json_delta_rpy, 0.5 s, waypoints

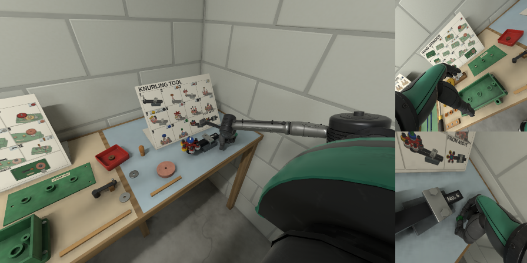R 449 -507 855, -3 4 -100, 52 -85 -5, 3, tips 18 33 106, 18 59 108, 7 43 66, -10 40 59, -21 40 53. L 439 264 1102, 0 0 -100, -100 0 0, 96, tips 15 12 123, 21 -106 124, 4 -106 125, -13 -107 122, -28 -104 102. Base. Head -38 34. Camera 101 -54 1369, 61 -51 -61, -61 -79 4

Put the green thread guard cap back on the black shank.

{"right": {"position": {"x": 0.4, "y": 0.0, "z": 49.7}, "grip": 0.00, "thumb": {"thumb_x": -0.1, "thumb_y": 1.7, "thumb_z": -1.7}, "index": {"index_x": 0.2, "index_y": -4.8, "index_z": -2.5}, "middle": {"middle_x": 0.0, "middle_y": 1.0, "middle_z": -1.3}, "ring": {"ring_x": 0.0, "ring_y": 2.8, "ring_z": -2.1}, "little": {"little_x": -0.2, "little_y": 1.6, "little_z": -1.5}}, "left": {"position": {"x": 0.2, "y": -0.1, "z": 0.0}}, "head": {"pan": 0.2, "tilt": 0.0}}
